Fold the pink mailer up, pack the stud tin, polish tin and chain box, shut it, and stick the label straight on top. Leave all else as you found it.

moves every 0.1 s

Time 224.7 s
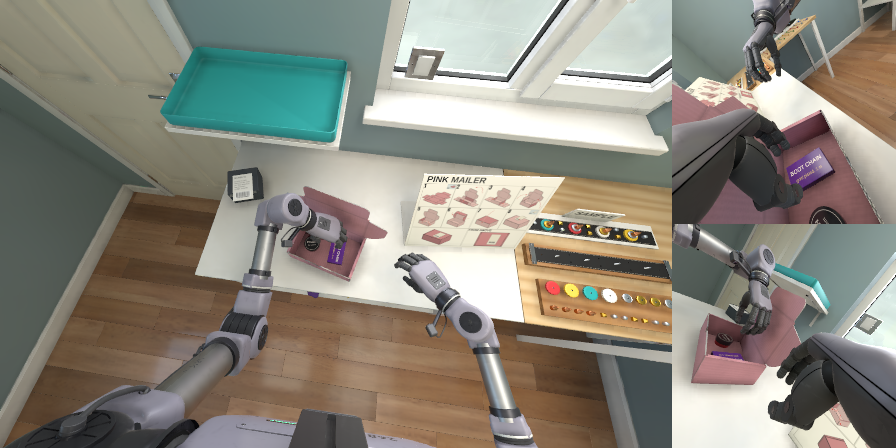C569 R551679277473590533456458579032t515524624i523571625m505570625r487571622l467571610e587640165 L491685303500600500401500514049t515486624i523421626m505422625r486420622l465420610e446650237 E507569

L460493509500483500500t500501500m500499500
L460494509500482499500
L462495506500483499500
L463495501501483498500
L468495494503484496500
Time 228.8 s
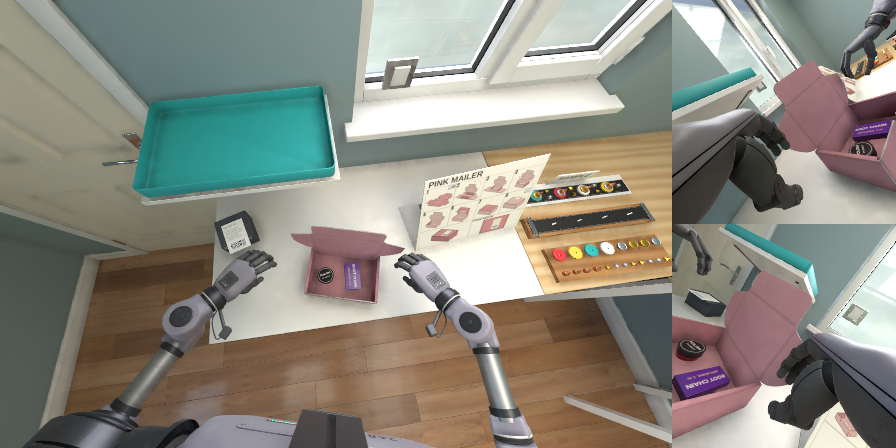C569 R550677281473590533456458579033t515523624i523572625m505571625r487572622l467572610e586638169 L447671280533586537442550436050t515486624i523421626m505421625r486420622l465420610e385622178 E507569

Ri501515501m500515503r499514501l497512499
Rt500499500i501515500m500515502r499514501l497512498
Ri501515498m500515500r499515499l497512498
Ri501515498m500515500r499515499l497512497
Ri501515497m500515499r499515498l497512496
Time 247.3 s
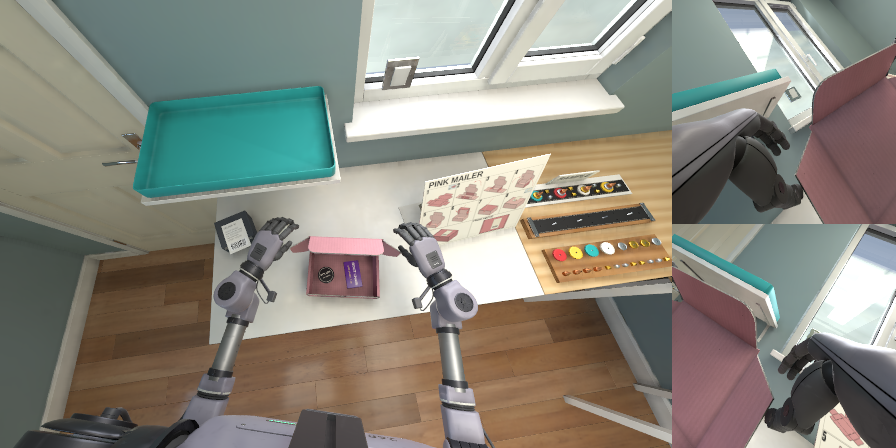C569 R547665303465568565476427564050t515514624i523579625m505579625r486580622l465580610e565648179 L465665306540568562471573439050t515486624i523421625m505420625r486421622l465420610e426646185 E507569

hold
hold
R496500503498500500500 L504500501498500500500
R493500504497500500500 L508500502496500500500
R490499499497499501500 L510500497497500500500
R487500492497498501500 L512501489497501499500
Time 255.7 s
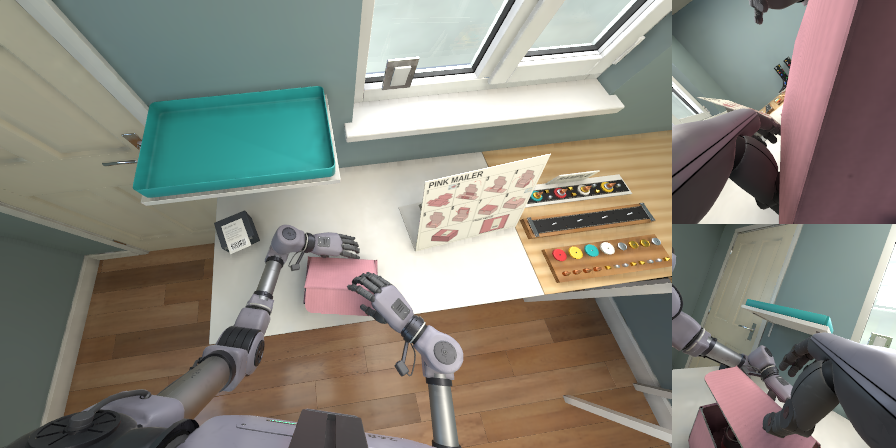C569 R515662262440574530461440570062t515509624i524585625m505585625r486586622l464585610e552638154 L504704300541591499409541502096t515512623i526392623m505394625r484394621l461401605e444650232 E507569

R499504500
R499508500 Li500501500
R499510500 Li500501501
R500511501 Li500501501
R500514501 Li500501501
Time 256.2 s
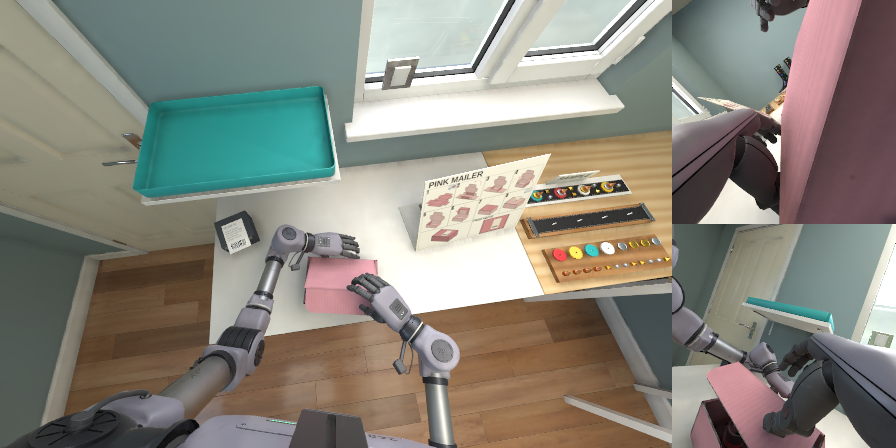C569 R514666262440574530461440570061t515509624i524585625m505585625r486586622l464585610e551638154 L504704300541591499409541502096t515513623i526393624m505394625r484394621l461401605e444650232 E507569

R500515502501501501500t500499500
R500517503502501502500 Li500502500
R500517503503500501500 Li500501500
R500517504504500501500 L500500500
R501516504504500502500
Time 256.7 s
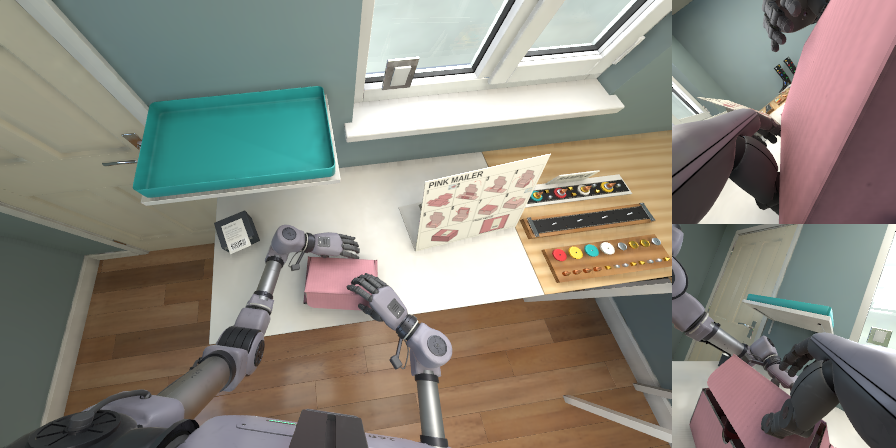C569 R515675263439572534463436567063t516507624i524585625m505585625r486586622l464585610e548640157 L504704300541591499409541502096t515513623i526395624m505394625r484394621l461401605e444650232 E507569

R501514504504500503500t498501500
R500511504504500502500 Li500501500
Rt497502500 Li500502500
Lt500499500i500503501
Rt497503500 Li499505502
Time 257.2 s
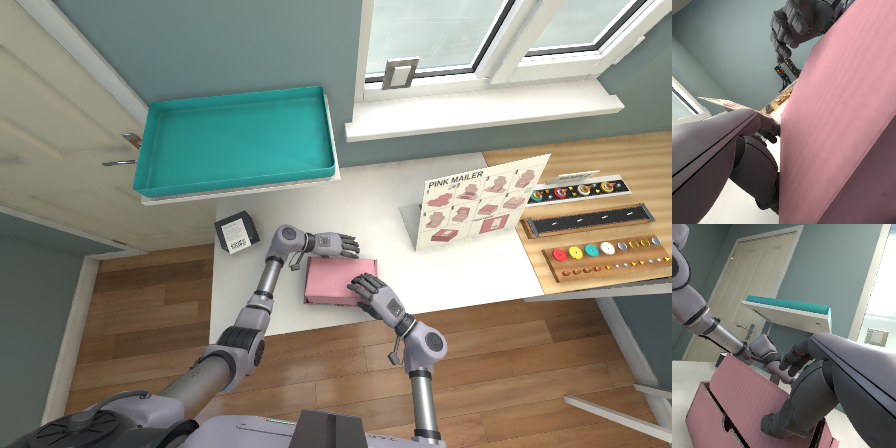C569 R515679264437568537465432565064t516507624i524585625m505585625r486586622l464585610e546641159 L504704300541591499409541502096t515512623i526397625m505394625r484394621l461401605e444650232 E507569

Li499506502
Rt496503500 Li500505501
Lt500501500
Li500502501
R500500501t497503499 Li500503501
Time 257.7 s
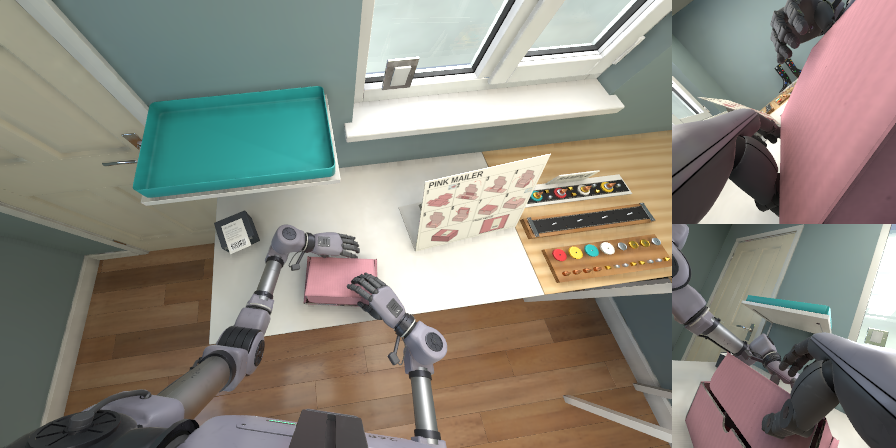C569 R515679264437568537465432565063t515507625i524585625m505585625r486586622l464585610e546641159 L504704300541591499409541502096t515513623i525401626m505394625r484394621l461401605e444650232 E507569

R500502500502500501500t499503500i500497500m500497500r500497500l500498500 Li500503501
R501507498504500502500t499505500i500495500m500495500r500495500l501496500 Li500501500
R501511496505500502500t499506500m500495500
R501512495505500503500t499504500i500499500m500499500r500496500l501497500 Li500499499
R500511495506499503500t499514499i500494500m500497500r500498500 Li500499499
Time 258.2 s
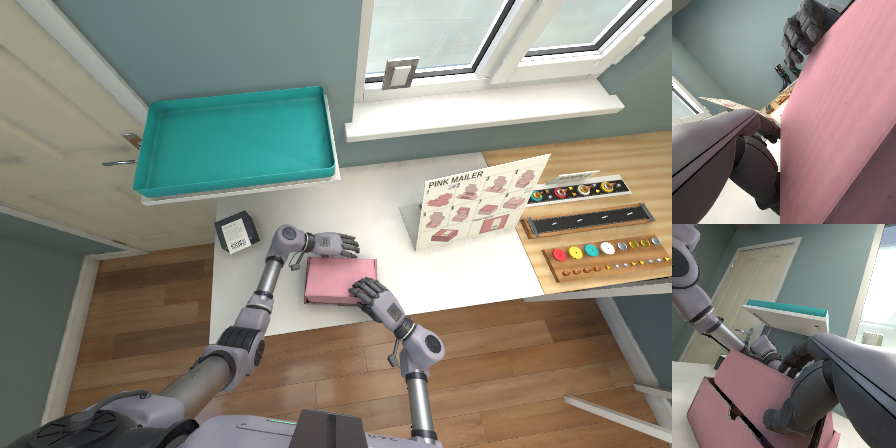C569 R515683262434563541467427560053t517513624i524581625m505581625r486580622l465581610e545641159 L504704300541591499409541502096t515512623i525403626m505394625r484394621l461401605e444650232 E507569

R499511495506499503500t500523497i499488499m500494499 Li500499500
R499509497505500503500t500521496r500495500l501495500 Li500501501
R499505499t498494500i500500499m500501500r500499500l500500499
R500502500501500500500t497485501i500503500r500501500 Li500500499
Rt496482502 Li500499499
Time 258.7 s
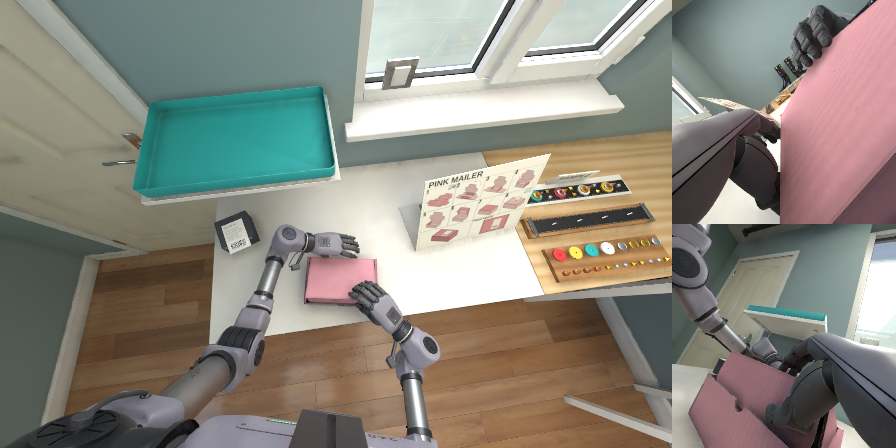C569 R515686261432558545470422555048t517516624i523579625m505579625r486579622l465580609e544642161 L504704300541591499409541502096t515512623i525404626m505394625r484394621l461401605e444650232 E507569

Rt496488500l500501500 Li500498499
hold
Rt497497500
R501500500499500499500t497496500i500501500m500502500r500502500l500502500 Li500499500
R501501500495499497500t497497500
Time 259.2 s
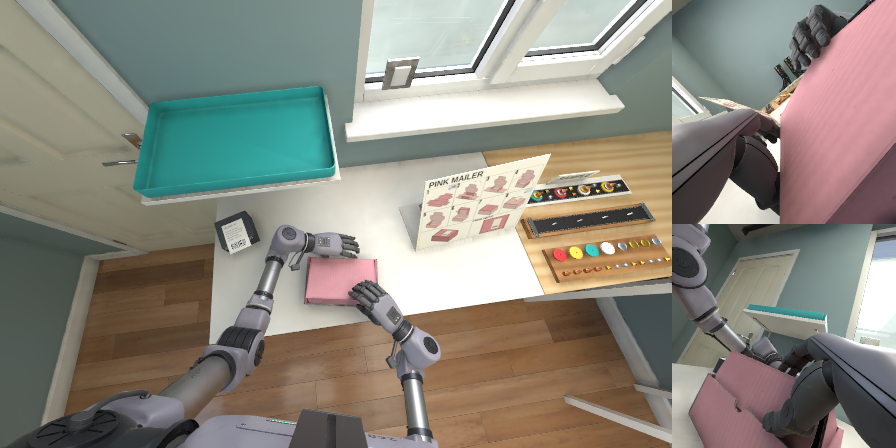C569 R515686261433560544469424557056t515510625i523580626m505580625r486581622l465581609e544642161 L504704300541591499409541502096t515512623i525402626m505394625r484394621l461401605e444650232 E507569

R501503499491499495500t497498500 Li500501500
R502503498488499493500i500501500
R501504496486499491500t497497500
R501505495485499491500 Li500501501
R500507495484499491500t501501500r500498500l501497500
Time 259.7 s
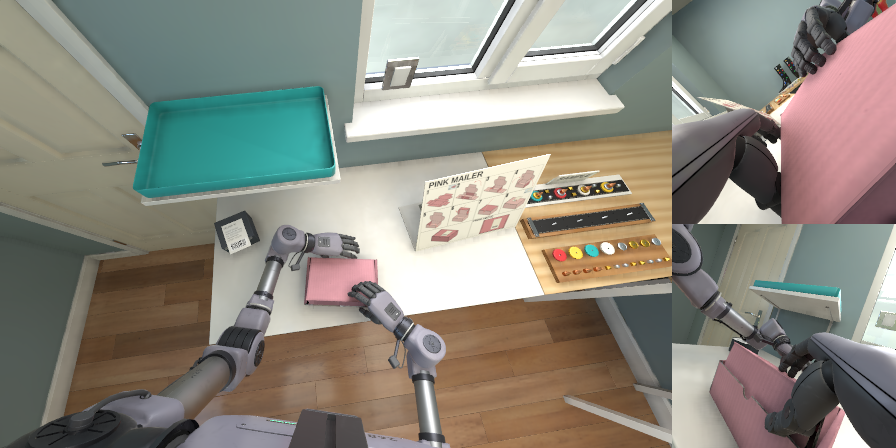C568 R516688259442577525458445572059t513509625i524582626m505583625r486582622l465582609e549641158 L504704300541591499409541502096t515512623i525403627m505394625r484394621l461401605e444650232 E507569

R500509495485500491500t502509500i500496500m500497500r500499500l501495500
R500511495487500492500 L500499502
R500512495491500495500t501500500i500501500m500499500r500499500l499503500 L499497505500499500500i500497499
R501510497495500498500i500502500r500498500l499504500 L499489508i501492498
R500508498r500496500 L499475510i501491498
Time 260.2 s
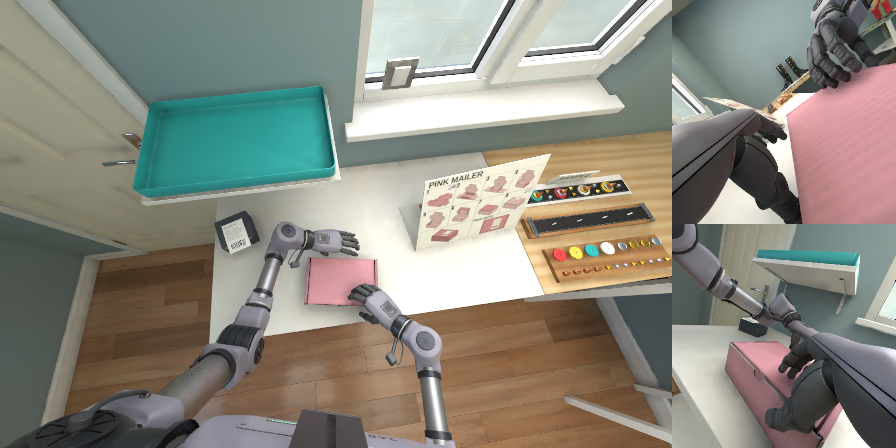C569 R516694257450586511454462580052t515514625i524581626m505581625r486585622l465581609e552641158 L504701303541591499409541501096t515512623i526398626m505394625r484394621l461401605e444650233 E507569

R500505499 L497464509
Rt500499500r500495500 L491458508i500498499
Rr500495499 L481462505
Rr501494499 L468470504
L462480503
